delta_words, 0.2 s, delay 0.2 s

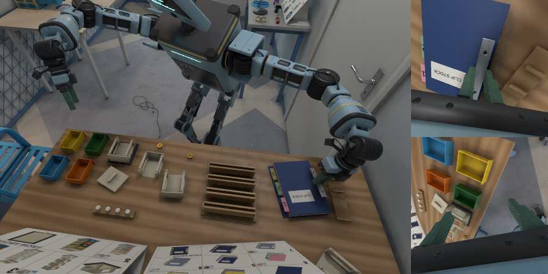R -533 621 675, 16 91 -38, -37 41 83, 100. L 437 728 384, -25 97 -3, 96 26 9, 17. Base. Camera 1583, 1 78 63, 100 -2 0

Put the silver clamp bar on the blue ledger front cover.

R right 0 L right 5 down 5 tipaway 0 close 17 B500500500
